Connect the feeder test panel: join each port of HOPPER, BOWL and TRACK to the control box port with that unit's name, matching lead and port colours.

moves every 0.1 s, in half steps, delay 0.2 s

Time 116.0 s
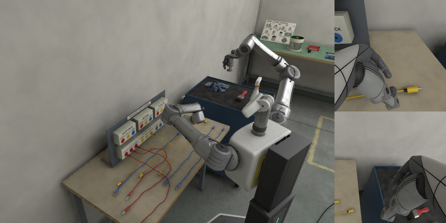C533 R603679657484599494467500594009t517532622i518569624m506547580r490543572e694669616 L545782644528581551589498455010t517468622i518430623m507453580r489457571e505700547

L506500505503508500500
hold
hold
hold
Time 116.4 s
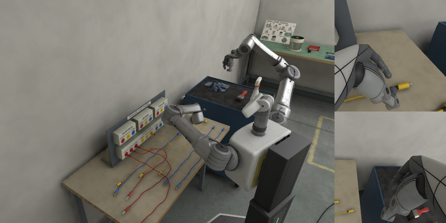C533 R603679657484598494467500594009t517532622i518569624m506547580r490543572e694669616 L548783646532581550584500446010t517468622i518430623m507453580r489457571e506702548

L502504503
L504510512
L508518524499502498500
L512522529
L510524525
L508522517
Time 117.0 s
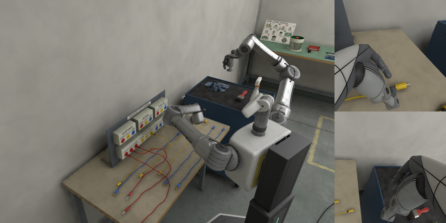C533 R603679657484599494467500594009t517532622i518569624m506547580r490543572e694669615 L549786650532581549584500445010t517468622i518430623m507453580r489457571e508704550

L503520508
L501518502
L499514498
L500510497
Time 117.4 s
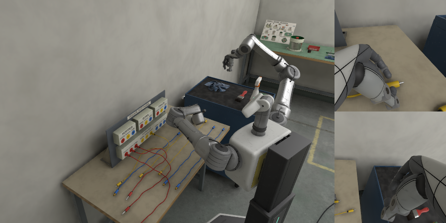C533 R603679657484598494467500594009t517532622i518569624m506547580r490543572e694669616 L551791654533581549583499445010t517468622i518430623m507453580r489457571e512709553

hold
L499502496500502500500
hold
hold
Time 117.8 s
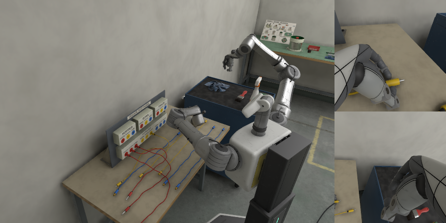C533 R603678657484598495467500594009t517532622i518569624m506547580r490543572e694669616 L551793654533581549584499445009t517467622i518430623m507453580r489457571e513711553

Lt500499501i499501501
Lt501496501i500504501
hold
Lt501495500i501505500
Lt501494500i501506500
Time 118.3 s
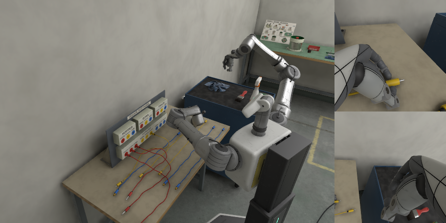C533 R603679657484598494467500594009t517532622i518569624m506547580r490543572e694669616 L551793654533581549583499444008t517466622i518431624m507453580r489457571e512711553

Li500506500
Lt500498499i500502499
Lt501494497i501507496m500500498r500500498
Lt501489495i502511494m500500496r500500497
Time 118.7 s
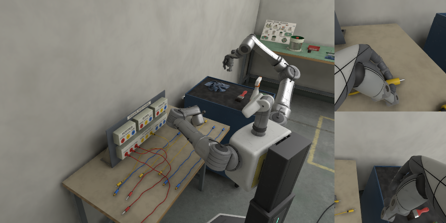C533 R603679657484598494467500594009t517532622i518569624m506547580r490543572e694669616 L551793654533581549583499444001t518462623i519436625m507453580r489457571e512711553

Lt501488495i502512494r500500497
Lt501488496m500500497r500500497
Lt501488497m500500497r500500497
Lt501489497m500500497r500500497
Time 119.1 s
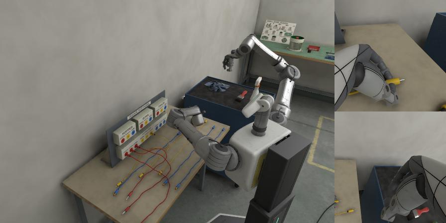C533 R603679657484598494467500594009t517532622i518569624m506547580r490543572e694669616 L551794654533581549583499444000t518461621i519437623m507453576r489457568e512711553

L500496497t501489496m500500497r500500497
L500490497t501489496m500500497r500499497
L499474496500498500500t500491497i501510496m500500497r500499497
L495458491500496500500t500495498i501506497m500500497r500499497
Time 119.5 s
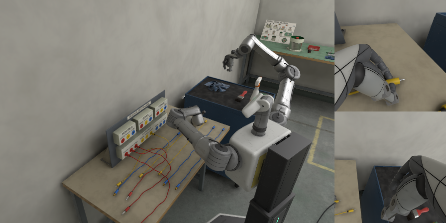C533 R603679657484598494467500594009t517532622i518569624m506547580r490543572e694669616 L551793654533581549583499444000t518461622i519437623m507453573r489456565e512711553

L486444478502490499500t500496499i501505498m500499497r500499498
L473434465500484497500t500496499
L459428451499474498500t500495498m500499499r499498499
L450426440498468497500t500493498i501507497e472436474
